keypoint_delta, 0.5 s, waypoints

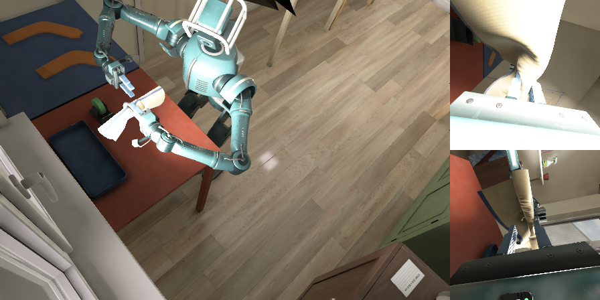R -219 1064 890, 68 7 -73, 6 -100 -5, 35. L -199 1058 800, -69 2 72, -2 -100 1, 16. Base. Camera 1331, 14 85 51, 99 -16 0

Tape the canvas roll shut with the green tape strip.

R486464489459599540497605504 L533439479502634470526610454 B500500500
